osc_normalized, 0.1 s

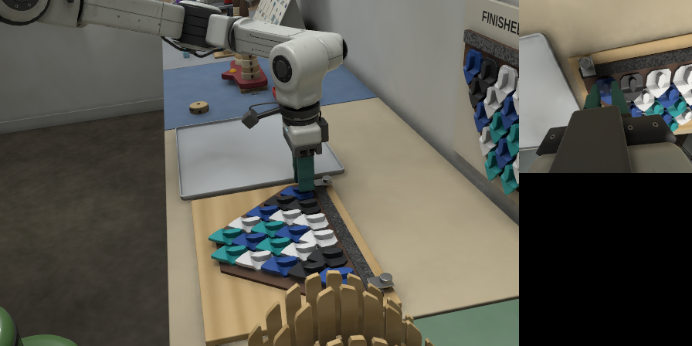R 813 -135 850, 0 0 -100, -1 -100 0, 23. Base. Camera 627 -957 1334, 11 87 -48, 98 -18 -10

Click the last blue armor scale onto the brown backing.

[0.005, 0.000, 0.114, 0.000, -0.014, -0.002, 0.52, 0.000, 0.000, 0.000]
